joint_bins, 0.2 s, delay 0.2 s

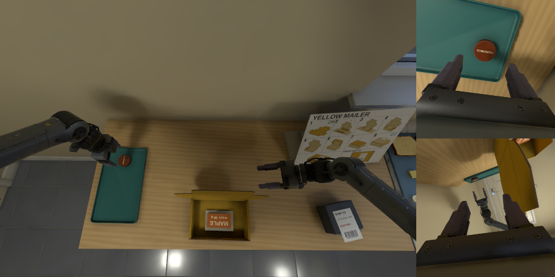R joints 18 58 -53 88 -49 38 17, 348 -202 1017, -3 93 -37, -99 3 15, 60. L joints 77 52 -121 81 -48 -2 29, 455 406 955, 0 0 -100, 100 -3 0, 78. Torso joints 736. Base. Head 0 69. Camera 216 0 1763, 36 0 -93, 0 -100 0

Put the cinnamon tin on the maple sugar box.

128 128 128 128 128 128 128 163 111 113 127 102 140 135 125 211 128 128 128 128 128 128
